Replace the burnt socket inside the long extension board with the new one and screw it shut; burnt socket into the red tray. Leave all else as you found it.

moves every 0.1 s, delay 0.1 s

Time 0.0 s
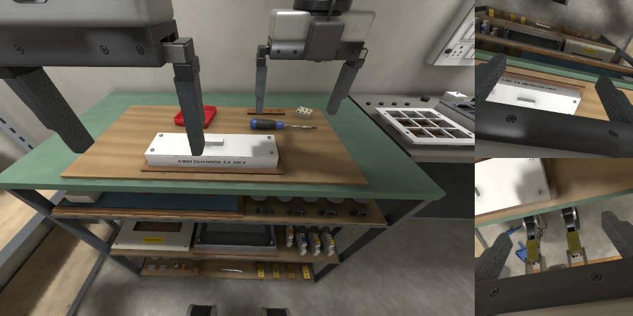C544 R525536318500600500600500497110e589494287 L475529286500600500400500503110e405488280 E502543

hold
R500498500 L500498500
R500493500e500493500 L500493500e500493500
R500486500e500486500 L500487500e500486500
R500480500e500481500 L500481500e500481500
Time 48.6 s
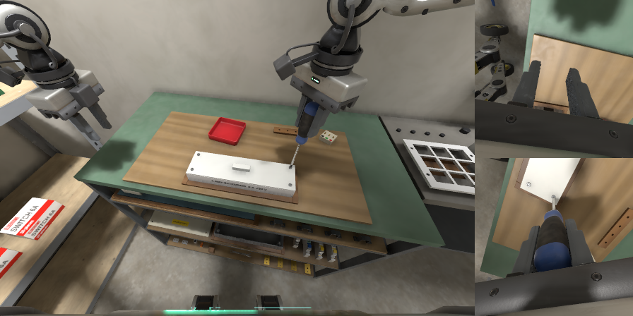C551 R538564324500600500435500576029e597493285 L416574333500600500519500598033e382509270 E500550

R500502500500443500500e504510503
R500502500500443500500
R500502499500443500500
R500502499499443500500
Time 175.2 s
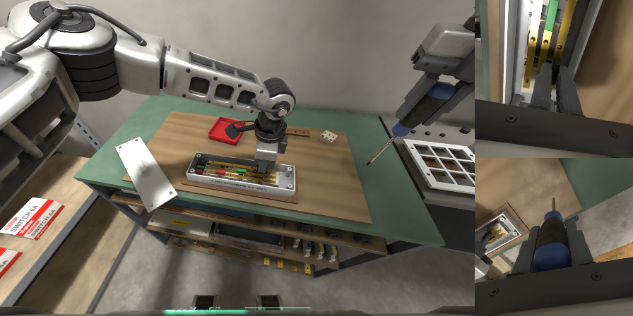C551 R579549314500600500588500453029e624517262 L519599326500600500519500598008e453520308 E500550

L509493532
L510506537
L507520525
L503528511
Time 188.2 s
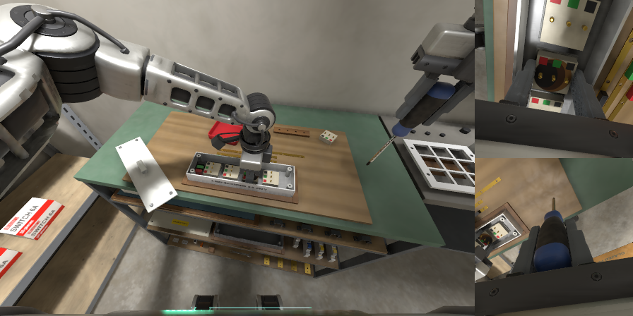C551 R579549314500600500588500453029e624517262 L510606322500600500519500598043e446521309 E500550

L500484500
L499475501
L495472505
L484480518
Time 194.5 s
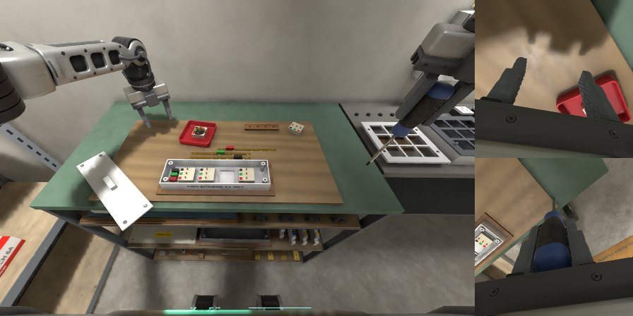C551 R579549314500600500588500453029e624517262 L434596371500600500589500546065e414528303 E500550

L500500500500535500500
L500500500500522500500
hold
hold
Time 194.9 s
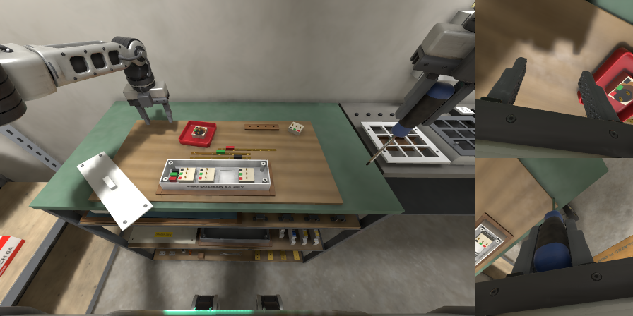C551 R579549314500600500588500453029e624517262 L434596371500600500599500514065e414528303 E500550

hold
B500500498
B500500490
R500500500 B500500478
L501500500 B500500466
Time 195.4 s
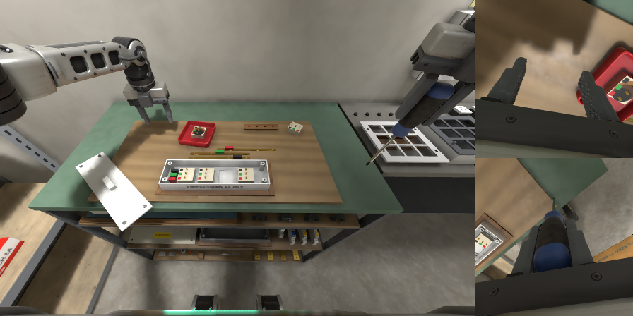C551 R579549314500600500588500453029e625517261 L434596371500600500599500514065e415528304 E500550

R501500499 L502500500 B500500456
R501500499 B500500446
L501500500 B500500438
L501500500500501500500 B500500432
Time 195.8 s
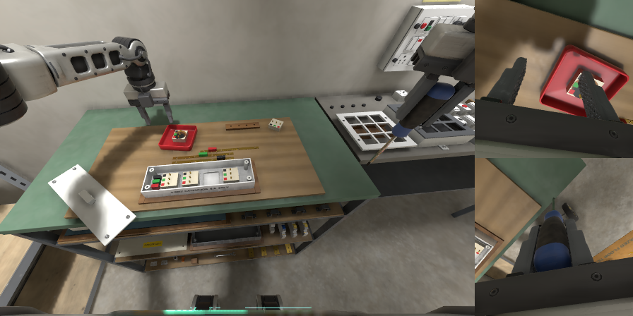C551 R580549314500600500588500453029e625517259 L434596371500600500599500514065e417528305 E500550

B500500427
B500500423
B500500422
R501500499 B500500422
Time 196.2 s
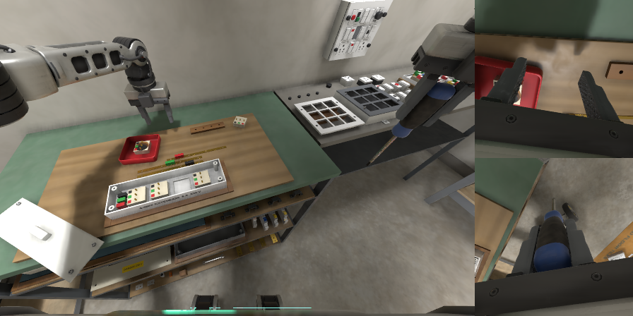C551 R579549314500600500588500453029e625517258 L434596371500600500599500513065e417528305 E500550

B500500424
R500499500 B500500428
B500500434
B500500441
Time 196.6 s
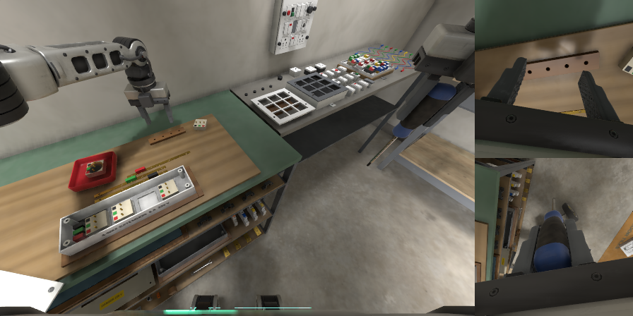C551 R580549314500600500588500453029e625517259 L434596371500600500599500513065e417528305 E500550

B500500450
R499500500 B500500459
L499500500 B500500469
B500500481
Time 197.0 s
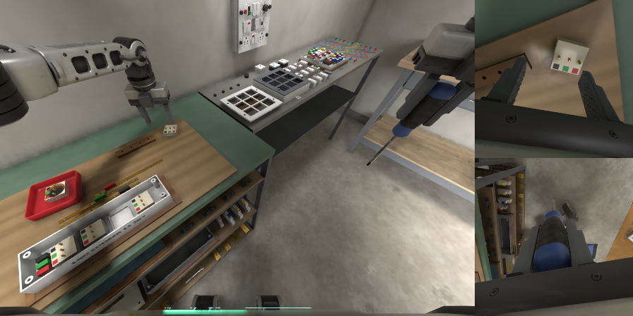C551 R579549314500600500588500453029e625517261 L434596371500600500599500513065e415528304 E500550

R499500501 L498500500500499500500 B500500493
hold
hold
hold
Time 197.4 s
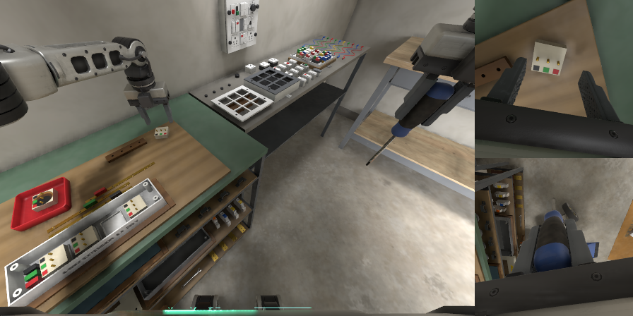C551 R579549314500600500588500453029e624517262 L434596371500600500599500514065e415528303 E500550

hold
R500500500 L498506499500499500500
L496513497
L496519497500499500500
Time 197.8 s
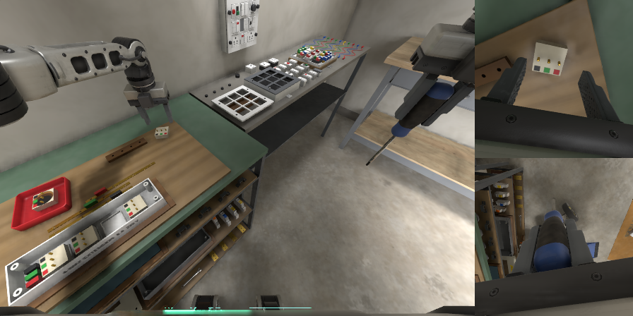C551 R579549314500600500588500453029e624517262 L433598371500600500599500515065e414529303 E500550

L498520499
L500519499
L500515500
L499509500
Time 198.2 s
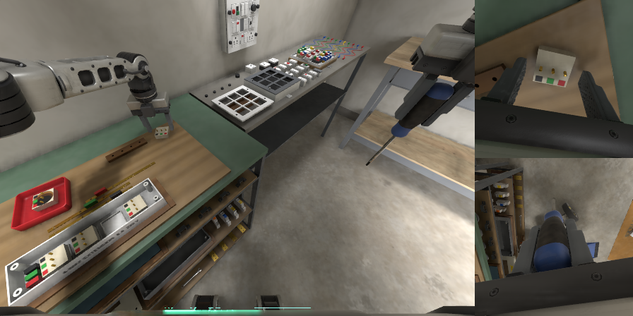C551 R579549314500600500588500453029e624517262 L433606370500600500599500515065e415533303 E500550

hold
L501500500
L501500500500500500460
L500500500500500500460
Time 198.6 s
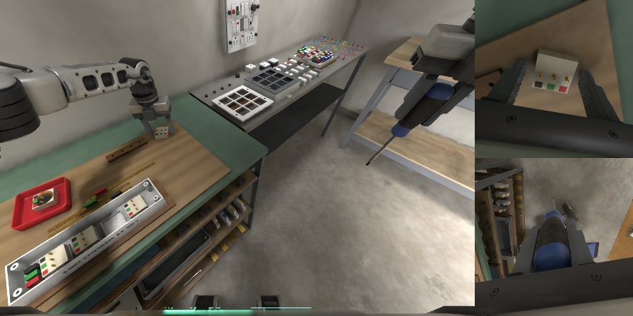C551 R579549314500600500588500453029e624517262 L432607370500600500599500516063e415534303 E500550

L500500500500500500460
L500500500500500500490
L500500500500500500490
L500500500500500500490
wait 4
L500492500
L500484500
